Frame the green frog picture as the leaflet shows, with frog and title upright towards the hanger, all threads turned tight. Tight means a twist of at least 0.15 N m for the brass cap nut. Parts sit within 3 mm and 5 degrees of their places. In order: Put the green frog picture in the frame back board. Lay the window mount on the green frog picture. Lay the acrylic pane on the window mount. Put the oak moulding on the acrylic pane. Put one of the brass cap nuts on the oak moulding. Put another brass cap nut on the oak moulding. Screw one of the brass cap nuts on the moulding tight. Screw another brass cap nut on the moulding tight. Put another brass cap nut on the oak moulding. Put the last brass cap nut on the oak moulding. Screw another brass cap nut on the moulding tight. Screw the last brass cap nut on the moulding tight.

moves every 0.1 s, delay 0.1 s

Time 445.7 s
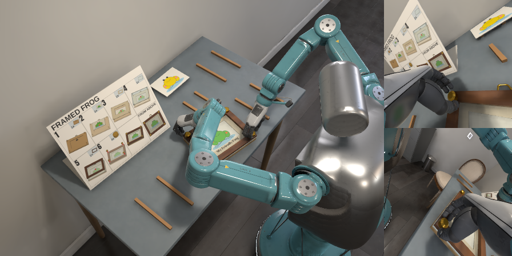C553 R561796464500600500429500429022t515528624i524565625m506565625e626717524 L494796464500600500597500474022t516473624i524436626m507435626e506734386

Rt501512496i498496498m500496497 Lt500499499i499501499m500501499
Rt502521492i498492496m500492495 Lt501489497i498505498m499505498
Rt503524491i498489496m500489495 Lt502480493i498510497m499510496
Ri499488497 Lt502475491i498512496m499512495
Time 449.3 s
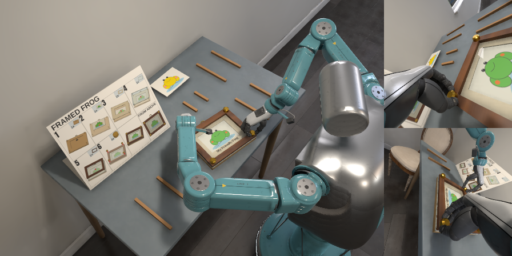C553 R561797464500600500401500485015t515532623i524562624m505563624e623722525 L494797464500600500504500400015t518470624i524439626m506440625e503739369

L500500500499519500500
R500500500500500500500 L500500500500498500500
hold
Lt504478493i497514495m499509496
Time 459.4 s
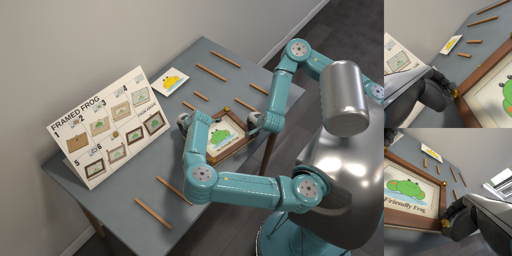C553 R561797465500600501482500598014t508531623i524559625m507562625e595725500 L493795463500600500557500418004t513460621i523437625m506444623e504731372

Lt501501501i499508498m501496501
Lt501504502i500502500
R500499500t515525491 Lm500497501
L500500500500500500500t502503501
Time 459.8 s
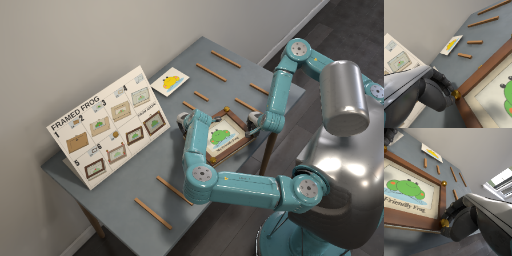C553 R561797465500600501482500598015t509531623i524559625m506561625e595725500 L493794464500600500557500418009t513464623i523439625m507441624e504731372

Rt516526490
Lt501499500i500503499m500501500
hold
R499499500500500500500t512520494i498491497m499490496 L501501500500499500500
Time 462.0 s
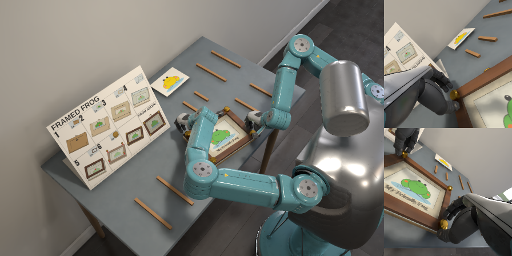C553 R561795465500600500461500592035t515522624i524571626m507572626e598723503 L494795464500600500574500433034t515478625i524429625m507429625e505731375

R500488500 L500489499
R500486501 L500488499
R500488501 L500489500
R500491500 L500490501e501493499
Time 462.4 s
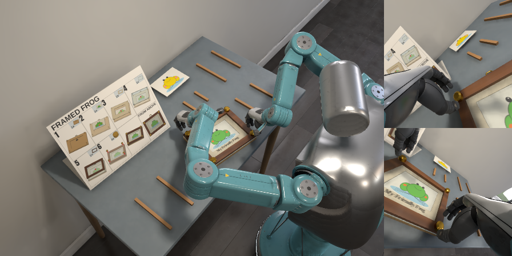C553 R561790465500600500461500592035t515522624i524571626m507572626e599720504 L494790463500600500574500433034t515478625i524429625m507429625e505729374

R500495500 Le501494501
hold
L500500500
hold
hold
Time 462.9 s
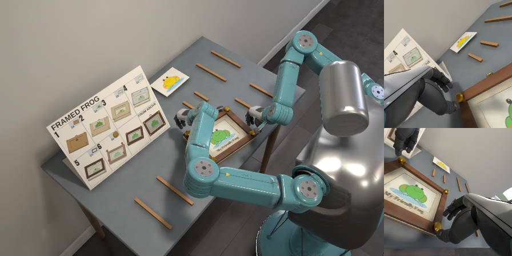C553 R561788465500600500461500592035t515522624i524571626m507572626e599719504 L494788464500600500574500433034t515478625i524429625m507429625e505728375

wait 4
L500501500
hold
hold
hold
L501500502
R500500500500498500500 L502500503500501500500
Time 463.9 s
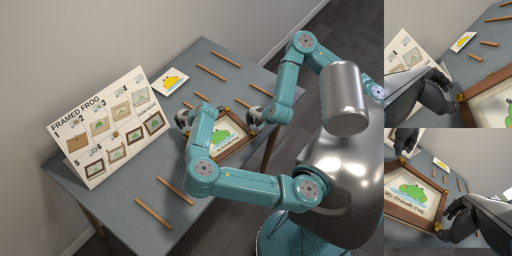C553 R561788465500600500461500592035t515522624i524571626m507572626e599719504 L494789464500600500574500433034t515478625i524429625m507429625e505728375

R500500500499491500500 L501500502500505500500
R500500500499482500500e511493510 L500500501500511500500
R500499500500473500500 L500500500500516500500
R500499500500468500500 L500500499500519500500
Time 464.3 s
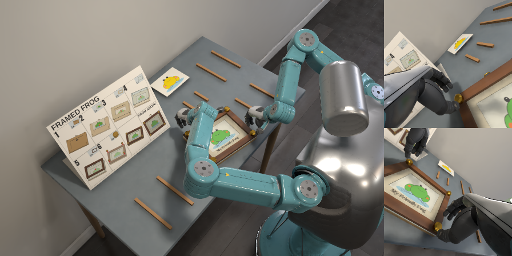C553 R561788465500600500444500583035t515522624i524571626m507572626e604717508 L494789465500600500566500425034t515478625i524429625m507429625e505729373

R500500501500466500500 L500500500500520499500
R500501500500465500500 L500500500500521499500
R500500500500465500500e528503524 L500500500500521500500
R501500500499467500500 L500500500500520500500
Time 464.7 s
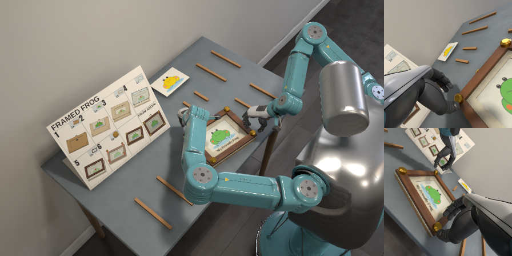C553 R561789465501600500410500544035t515522624i524571626m507572626e614718518 L494789464500600500540500408034t515478625i524429625m507429625e504731369

R501500500499471500500e525503517 L500500500500517500500
R500501501500477501500 L500502500500514500500
R499505500500487501500 L500506500500508500500
R500511500 L500511500500503500500
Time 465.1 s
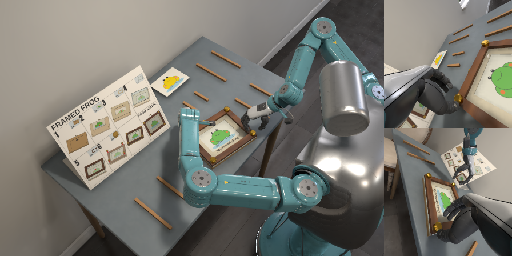C553 R561789465500600501400500507035t515522624i524571626m507572626e622720524 L494789464500600500517500401034t515478625i524429625m507429625e504733369

R500514500 L500514500e500502500
R500513500500500500500 L500513499
R500511500 L500510500
R500508500 L500508500
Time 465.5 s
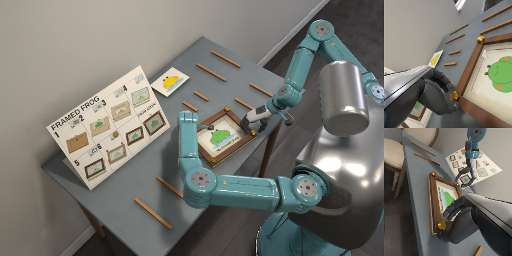C553 R561795465500600500400500505035t515522624i524571626m507572626e621724524 L494795464500600500516500401034t515478625i524429625m507429625e504735370

R500505501 L500505500
R500503500t500502500i500496500m500497500 L500503500t500496500i500503500m500502501
Rt500508500i500490500m500491500 Lt500490500i500508500m500507501
Rt500512500i500488500m500487500 Lt500487500i500512500m500512500
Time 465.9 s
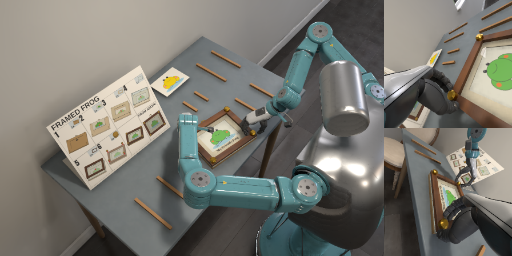C553 R561796465500600500400500505032t515523624i524569626m507570626e621726524 L495796464500600500516500401031t515476625i524431625m507430625e504736370

Rt500511500i500493499m500494499 Lt500496499i500502500m500502499
Rt500499500 Lt501488496i499504498m500505497
Rt501510496i499494498m499494497 Lt502476491i498510496m499509495
R500500500t502522492i498489496m499488495 Lt503471488i498514495m499513495
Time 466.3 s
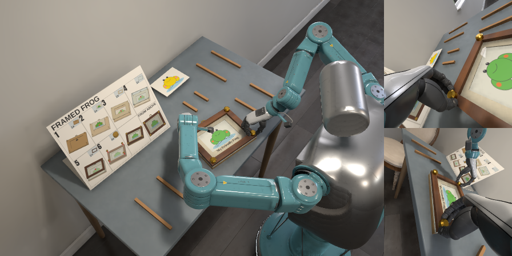C553 R561796465500600500400500505018t515529624i524561625m507563625e621726524 L495797464500600500516500401017t516468624i524437625m506436624e504736370

Rt503523492i498489496
Rt502521493 Lt503472488i498514495m499513495
hold
hold
Lt502472488
hold
hold
R500498500
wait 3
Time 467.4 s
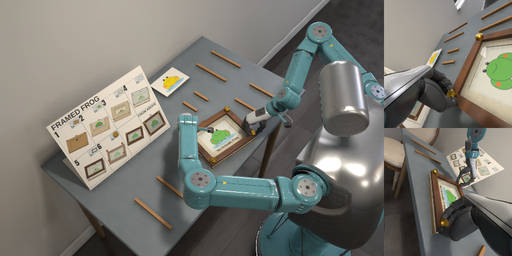C553 R561796465500600500400500505016t515530624i525560625m506562625e621726524 L495797464500600500516500401015t516468624i525438625m505437624e504736370

R500498500500514499500e489497493 L500499501500514500500
R500499500500528499500t503524491i497488496m499488495 L500499501500528500500
R500499500500534500500t504525491 L500499500500534500500
R500498501500532500500t507527490i497488496m499487494e475499481 L501499500500532500500
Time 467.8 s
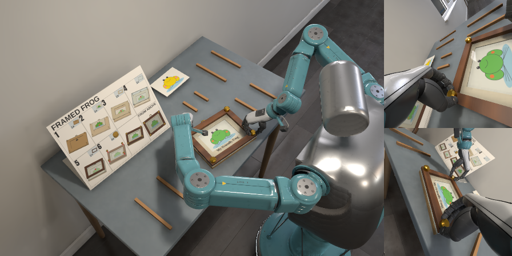C553 R561797465500600500407500537015t510530624i524558625m506562625e613726520 L494797464500600500484500401015t519467624i525436625m505439624e504740372

R500498500500520500500t510530488i497488495m500485493 L502499500500521499500t497473488i497517494m501510495
Rt512529488i497489496 Lt495476490i497515495m501508497
Rt513528489i498491496 Lt495474489i496517494m501510496
Rt514527490i498491497 Lt494474489
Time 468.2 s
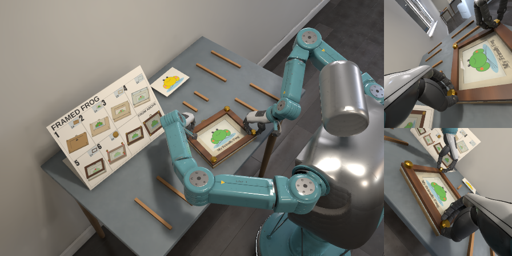C553 R561796465500600500415500553014t508531623i524557624m507562625e609726516 L494797464501600500466500406014t520466623i525436625m505439625e504742375

R500499501500499500500t511520493i498493497m499489495 L501499500500499501500t496480493i497513496m501508497
R500498500500494500500t503507498i499498499m499496498 L501499500500494501500t498493498i500504499m501503499
R500498500500488500500t499500500i499500500m500501500 L500499500500488500500t500501500i501500500m500499500
R500498500500486500500t499499500i500501500m500501500 L500499499500485500500i500499500
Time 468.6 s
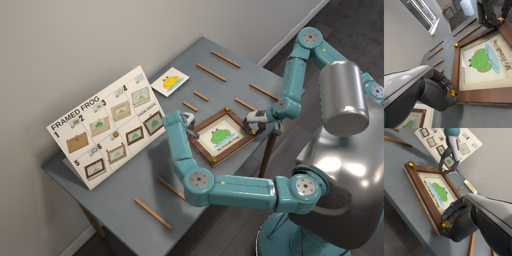C553 R561796465500600500409500542018t508528624i524558625m507564626e611726518 L494797465500600500478500402018t520469624i525435625m505437625e504741373

R500498500500487500500t499499500i500502500m500502500 L500498499500487500500t500501500i500498500m500498500
R501498500500492500500t500499500i500502500m500502500 L500498500500492500500t500501500i500498500m500498500
R501497501t501496500i500508500m500505500 L500497500t500506500i500495500m500495500
R501496502t504493500i500511500m500506500 L501496501t497509500i499494500m501493500
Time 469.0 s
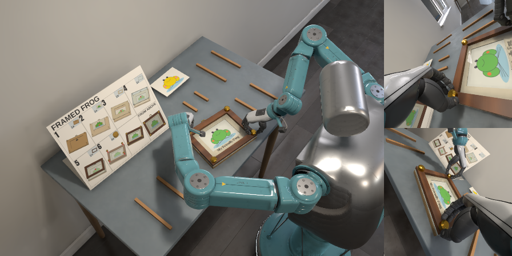C553 R561795465500600500406500533026t509525624i524564625m507568626e615725521 L495795465500600500488500401026t520472624i525430625m505433625e504739371

R502496503t505496500 L502496501499498500500t496507500i499497500
R502497502500502500500t505498500 L502497501499490500500e500490500
R501499501500504500500t503500500 L501499501500480501500t498501500m501499500
R500500500501505500500i499501501e494495494 L500500500500470501500
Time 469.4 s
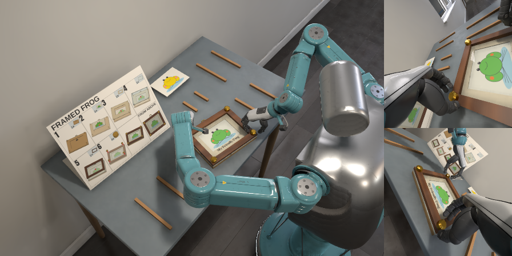C553 R562794466500600500407500536034t514522624i525571625m506571626e615725521 L495795465499600499503499400034t516478624i524428625m506429625e504736371

R500500500500506500500 L500500500500465500500
R500500500500507500500t501500500 L500499500501463500500
R500500500500507500500 L500500500501461500500
R500500499500507500500 L500500501501461500500
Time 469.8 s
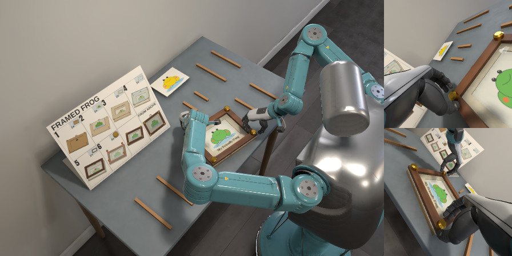C553 R562794466500600500410500545035t515522624i524571626m506571626e613724519 L495795465500600499555499416034t516478624i524429625m506429625e504731373

R500500500500507500500 L500499501500462500500e503495523
R500500500500506500500 L500499500500467500500
R500501500500505500500 L500500500500474500500
R500503500 L500503500500485500500
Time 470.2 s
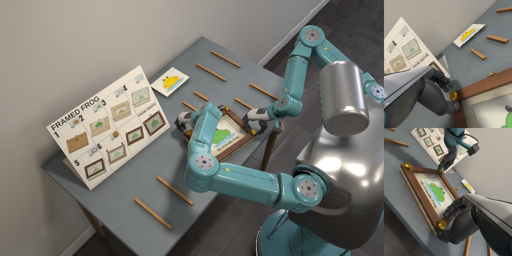C553 R562794466500600500415500553035t515522624i524571626m506571626e610724517 L495795465500600500589500454034t516478624i524429625m506429625e506730382

R500505500 L500505501
R500504500 L500505500
R500503500t500502501i500496500m500496500 L500504500t499498500i500503500m500503500
R500502500t500508501i500490500m500491500 Lt499492500i500509500m500509500
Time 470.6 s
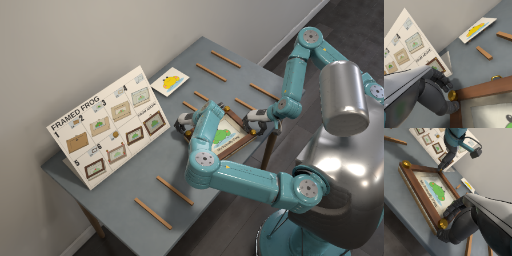C553 R562796466500600500415500553033t515522624i524570626m506570626e610725517 L495796465500600500590500456033t516477624i524429625m506429625e506731383

Rt500512500i500488499m500488499 Lt500489500i500512500m500512500
Rt500511499i500493499m500494499 Lt500489500i500506500m500505500
Rt500501499i500498499m500499499 Lt500501500i499503500
Rt501512496i499493498m500495498 Lt501490497i498505498m500506497
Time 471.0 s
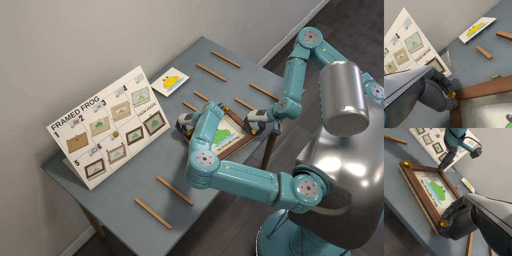C553 R562796466500600500415500553019t515529624i524562625m507562625e610726517 L495796465500600499590500456018t515471625i524438626m507437626e506731383

Rt503523492i498487496m499489495 Lt502479492i498511496m499512495
Rt504531487i497484494m499486493 Lt502478492i498511496m499512495
Li498511497
Ri497484494m499486494 Li498511496
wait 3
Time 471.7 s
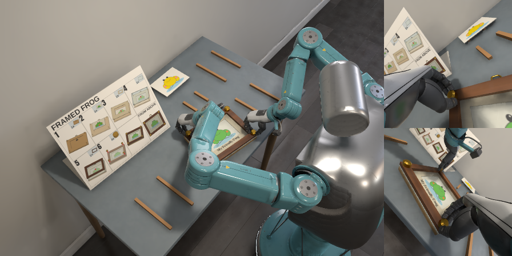C553 R562796466500600500415500553016t515530624i524561625m507561625e610726517 L495797465500600499590500456016t515469624i524439625m506439625e506731383

hold
hold
L500498500
hold
Rt504529489m500487494
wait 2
L500498500500514500500e499496491
Rt504528489i497485494m499488494 L501498500500528500500
Rt504527490i497486495m499488495 L501498499500534500500t500478492i498512496
L501499500500532500500t498475491i498515495m500511495
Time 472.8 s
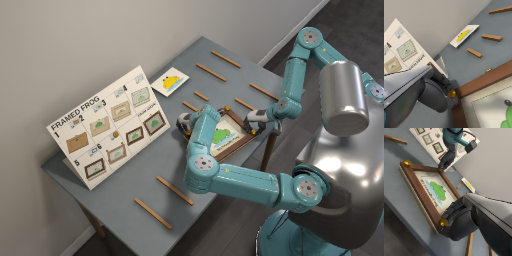C553 R562796466500600500415500553016t515530624i523561625m506561625e610726517 L495797465500600499571500429015t520469624i524437626m505440625e505731376

L501498500500520500500t496473489i497517494m500512494
L501498500t495472488i497518493m500513494
L501499500501502499500t493473488
hold
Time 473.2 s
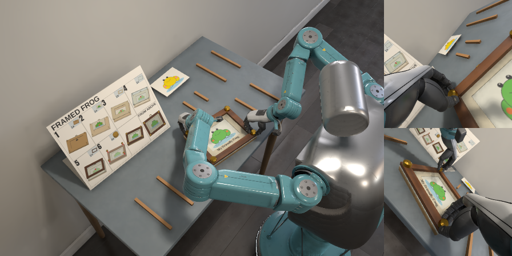C553 R562796466500600500415500553016t515530624i523561625m506561625e610726517 L495796465500600500557500418014t521468624i524437626m505440625e504732373

hold
R500499500500495500500t503521493i499489496m499491496 L502498500499495500500t496480493i497514496m500509496
R500498500500489500500t501507498i500496499m500497499 L502498500499489500500t498493498i499505499m500503499e501495506
R500498500500487500500t500499500i500501500m500501500 L501497500500487500500t500501500i500499500m500499500
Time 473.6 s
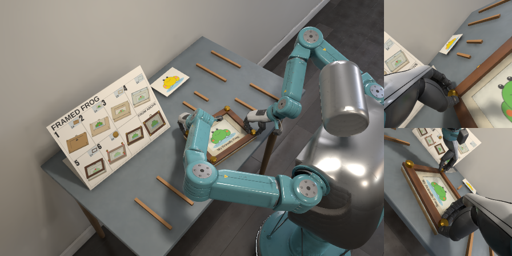C553 R562796466500600500410500544017t516529624i524562626m506561625e612726518 L495796465500600499565500424016t521469624i524436626m505439626e505731375

R500497499500487500500i499501500m501502500 L501497500500488500500t500501500
R500497499500492500500t499499500i499502500m500502500 L501497500500493500500t501501500i500498500m500499500
R501498500t499498500i500502500m500502500 L501498499500497500500t500502499i500498499m500499499
R501496500t500495500i500505500m500506500 L500496499t499505500i500495499m500494499
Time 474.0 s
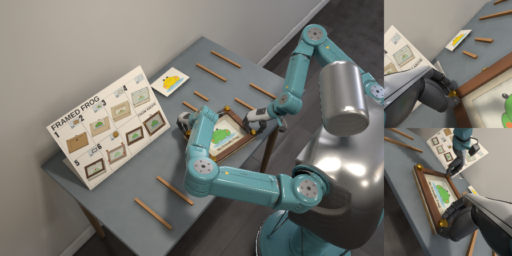C553 R562795466500600500406500535023t515527624i523565626m506564625e615725521 L495795465500600500572500431021t521471624i525433626m505436625e505730377

R500491500t500494500i500507500m500509500 L500491500t497507500i500494499m501491499
R500482500m500506500e505485499 L500482500t496506501i499496500
R500475500t500498500e507480498 L500475500t496503500m501497500
R500475499i501501500 L500475499t497501500
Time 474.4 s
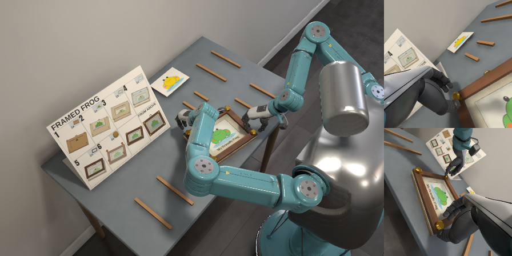C553 R562787466500600500406500535035t515522624i523571626m506571625e617720520 L495787465500600500572500431034t517477624i524428625m506428625e505727376

R500480500 L500480500
R500489501 L500489500
R500496500t500501500
hold
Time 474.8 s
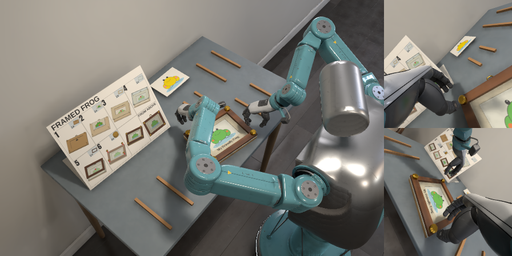C553 R562782466500600500406500535034t515522624i524572626m506571625e618717520 L495783465500600500572500431034t516477624i524428625m506429625e506725375

hold
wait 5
R500501500 L500501500
hold
hold
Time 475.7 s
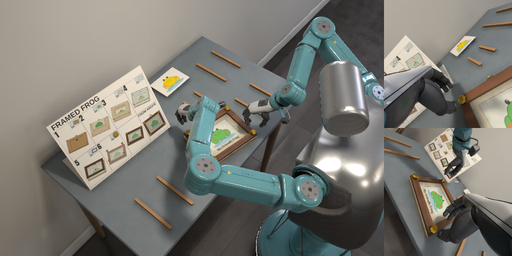C553 R562783466500600500406500535034t515522624i524572626m506571625e618717520 L495783465500600499572500431034t516477624i524428625m506429625e506725375

hold
R504495503500503500500t500495500i500505500m500505500 L498492493500499500500t499507500i500494500m500494500e501493492
R509489505500507500500t500489500i500510500m500511500 L495483486500498500500t499512500i500489500m500488500
R514483507500511500500t500488500i500512500m500512500 L493475479500497500500t500512500i500489500m500488500
R516480508500513500500 L493472476500496500500
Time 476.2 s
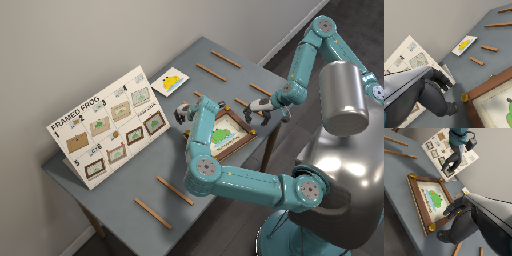C553 R564780467500600500409500542048t515516625i524579626m506579626e621714520 L494778461500600500573500432050t515485624i524420625m506420625e506722370

R516479509500513500500 L493474478500496500500
R516479509500513500500 L495479483
R514482508500512499500 L497489491
R511486506501509499500 L499497497
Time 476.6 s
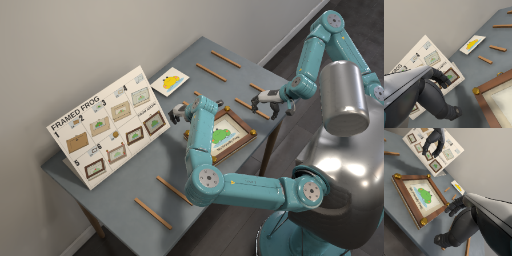C553 R572770471500600500420500561060t515510624i524585626m506584625e626708520 L491768452500600500576500435060t515491624i524416625m506416625e507719363

R505493503501505500500 L500500500
R501498501
R500500500 L500500500500499500500
hold
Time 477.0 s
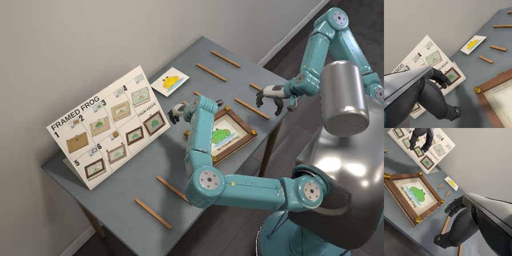C553 R573768472500600501423499564060t515510624i524585626m506584625e626706520 L491768452500600500577500436060t515491624i524416625m506416625e507719363

hold
hold
hold
hold
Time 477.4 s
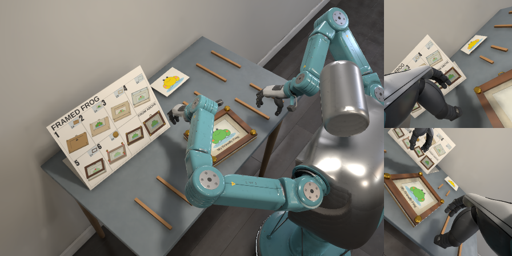C553 R573768472500600501423499564060t515510624i524585626m506584625e626706520 L491768452500600500577500436060t515491624i524416625m506416625e507719363

hold
hold
hold
hold
